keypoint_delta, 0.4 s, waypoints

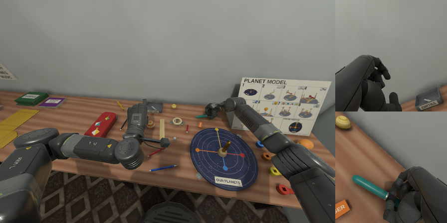R 262 558 517, -17 98 -3, -17 0 99, 4, tips 17 33 108, 19 59 109, 7 45 63, -10 43 56, -21 42 51. L -104 358 362, -1 64 77, 2 77 -64, 17, tips 17 -25 106, 17 -69 108, 6 -43 74, -10 -40 66, -21 -39 60. Head 9 38. Camera 554, -1 70 71, 100 2 0

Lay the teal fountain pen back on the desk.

R500502500498501505500501496t503519486i503483488m500500500r500500500l500500500 L500500500500496503500503497t500500500i500499499m500500500r500500500l501501500
